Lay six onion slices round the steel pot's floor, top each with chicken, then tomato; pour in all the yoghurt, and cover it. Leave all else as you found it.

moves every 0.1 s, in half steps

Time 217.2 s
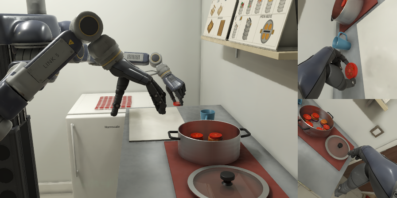C514 R494552432500600500597500522096t515488623i521606624m504606625r487607622l472604602e418546387 L536594604529594518451499587028t515484625i515425625m506456569r490459561l478460555e434540636

L520480392499504498500e546478491
L517480393499504498500e553476487
L517480393500504500500e558476482
L517480393500504500500e564478475
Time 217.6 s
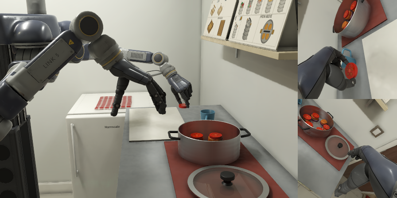C514 R494552432500600500597500522096t515488623i521606624m504606625r487607622l472604602e418545387 L540590581530594517453499588028t515484625i515425625m506456569r490459561l478460555e445535633

L519480393498504499500e568474470
L519482393498504499500e569476464
L521482394500504500500e571482456
L526486393501506498500e576484445
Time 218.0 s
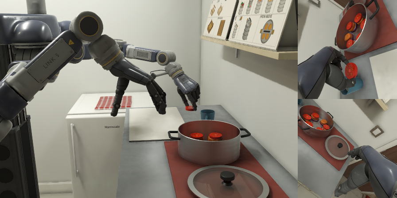C514 R494552432500600500597500522096t515488623i521606624m504606625r487607622l472604602e418546387 L546586557531594515456500590028t515484625i515425625m506456569r490459561l478460555e461529626

L531490395501506498500e574488439
L539496398498506499500e572500430
L544498402498506499500e567502424
L544504402500506500500e563504417
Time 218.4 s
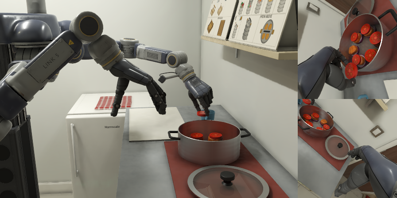C514 R494552432500600500597500522096t515488623i521606624m504606625r487607622l472604602e418545387 L554586537531594514460500592028t515484625i515425625m506456569r490459561l478460555e476528611

L544502402501506498500
L546500402499506498500
L543502408499506498500
L534502426e532508415
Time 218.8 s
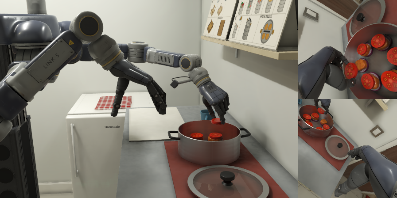C514 R494552432500600500597500522096t515488623i521606624m504606625r487607622l472604602e418546387 L565587514532594512464500593028t515484625i515425625m506456569r490459561l478460555e488531591

L524500448500502500500e518500437
L512498476
L502498494
L497498503499500498500
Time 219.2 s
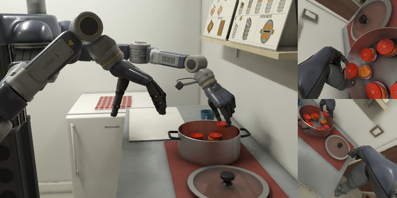C514 R494552432500600500597500522096t515488623i521606624m504606625r487607622l472604602e418545387 L568587508532594512465500594028t515484625i515425625m506456569r490459561l478460555e490530582

hold
hold
hold
hold
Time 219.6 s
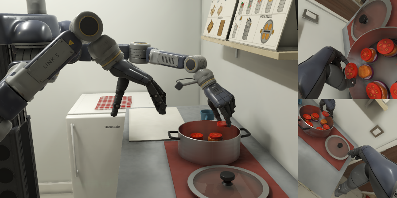C514 R494552432500600500597500522096t515488623i521606624m504606625r487607622l472604602e418546387 L568587508532594512465500594028t515484625i515425625m506456569r490459561l478460555e490531583

L497498503
hold
hold
hold
hold
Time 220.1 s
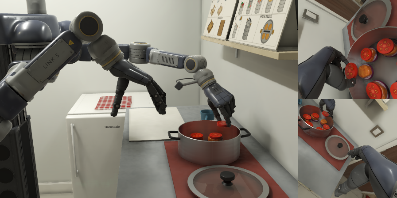C514 R494552432500600500597500522096t515488623i521606624m504606625r487607622l472604602e418546387 L568587509532594512465500594028t515484625i515425625m506456569r490459561l478460555e490531583

L506526502
L512552501500502500500
L514566502
L512564501
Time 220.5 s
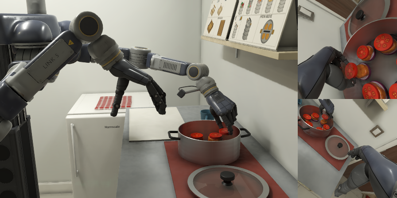C514 R494552432500600500597500522096t515488623i521606624m504606625r487607622l472604602e418546387 L570594509532594512466500594028t515484625i515425625m506456569r490459561l478460555e490537579

L508552502
L501532502t500497500i500503500
L497514503t500499500i500501500
L498502501t500501500i500499500
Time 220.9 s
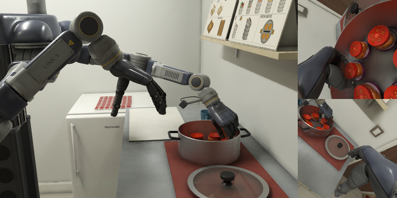C514 R494552432500600500597500522096t515488623i521606624m504606625r487607622l472604602e418545387 L572605508532594512466500594028t515484625i515425626m506456569r490459561l478460555e490542576

Lt500502500i500498500
Lt500504500i500497500
Lt500505500i500496500
Lt500503500i500496500m500500501r500500501l500500501
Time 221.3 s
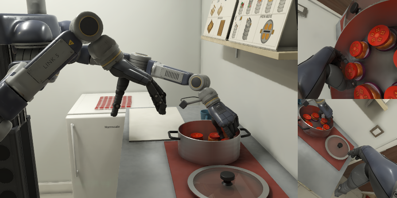C514 R494552432500600500597500522096t515488623i521606624m504606625r487607622l472604602e418546387 L572605508532594512466500594035t515488625i515421626m506456569r490459561l478460555e490542576

Li500497500m500500503r500500502l500500502
Lm500500504
Lm500500504r500500502l500500502
Lr500500502
hold
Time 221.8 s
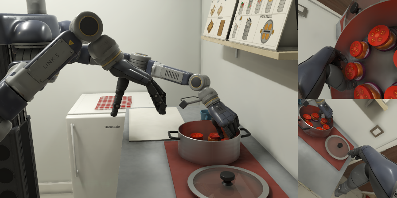C514 R494552432500600500597500522096t515488623i521606624m504606625r487607622l472604602e418546387 L572605508532594512466500594037t515489625i515419626m506457573r490459564l478460558e490542576

Lt500499500m500500501r500500502l501500501
R500498506t500504501i500496501m500496500r500496500l500497502 L497494503r500501501e505488497
R517500523504502499500m500495500r500495500 L495470503e505476505
R537504543508504500500i500494501m500495500r500495500l500497502 L491440502l500501501
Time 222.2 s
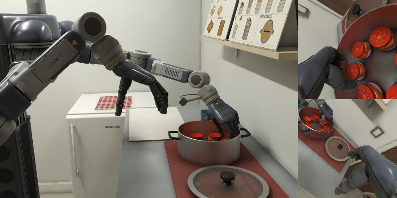C514 R497552435500600502598499521095t515492624i521602625m504602625r488602622l472602604e420545387 L572600508532594512466500594036t515488625i515419626m506457574r490460566l479460559e490540577

R556508562512504501500t500504500i500497500m500499500r500496500l500497502 L478416505
R567508575515506500500t500512502i500495501m500498500 L464404511499498502500
R572508581516506500500t500503500i500499500m500497500e593488510 L449410530497488503500e488436563
R572508583516506500500t500509501i500495501m500496500e589490515 L436426549495480505500e477436579
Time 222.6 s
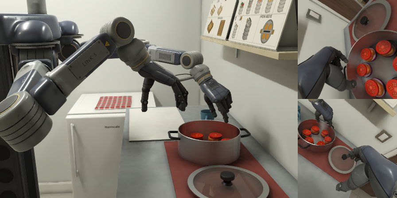C514 R512554451499599514598498518085t515499625i521597626m504599625r488599622l472599605e439543388 L563581512531594512460501592036t515488625i515419626m506457574r490460566l479461560e489528587

R572508583516506500500t500496499i500501499m500498500 L425444565494474507500e466442584
R572508581517508498500 L421452573492472506500
R572510581517508498500 L423456575492470508500
R572510581516506500500i500501500 L423458573492470508500
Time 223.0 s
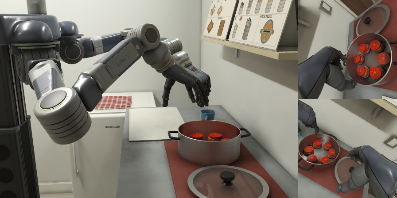C514 R528557470499597526599497512087t515496624i521598625m504598625r488599622l472599605e458543395 L547571528524596513442504581036t515488625i515419626m506457574r490460566l479461560e479516606

R575510579516506500500e574504548 L424458571492470508500e439456567
R573510579517508498500e567504551 L424456571492470508500e434460563
R573510579517508498500e563508553 L423456573492470508500e432494563
R573510579519506499500e561510559 L423458573492470508500e432528563
